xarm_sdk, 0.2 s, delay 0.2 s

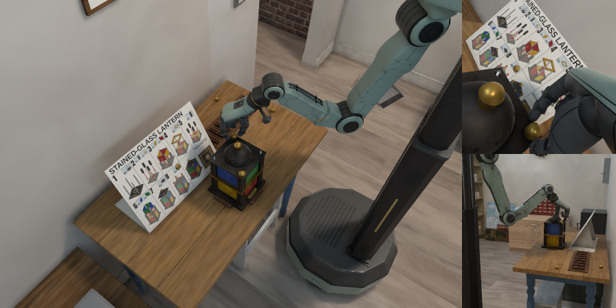R 492 350 223, 0 0 -100, 88 48 0, 13, tips 10 34 149, 31 77 151, 9 53 84, -13 50 75. Base. Camera -16 1113 1285, 34 -51 -79, -82 -57 1
arm.set_servo_cartesian([491.6, 350.2, 222.6, 179.9, 0.0, 119.0])
arm.set_gripper_position(93)
arm.move_thumb(9.8, 33.6, 149.0)
arm.move_index(30.7, 77.4, 150.7)
arm.move_middle(8.6, 53.2, 84.0)
arm.move_ring(-13.4, 49.7, 74.7)
base.move(0.0, 0.0, 0.0)

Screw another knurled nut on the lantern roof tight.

arm.set_servo_cartesian([491.7, 350.2, 222.6, 180.0, 0.0, 118.9])
arm.set_gripper_position(4)
arm.move_thumb(7.9, 48.2, 147.9)
arm.move_index(32.9, 62.6, 148.7)
arm.move_middle(8.6, 53.1, 84.1)
arm.move_ring(-13.4, 49.7, 74.5)
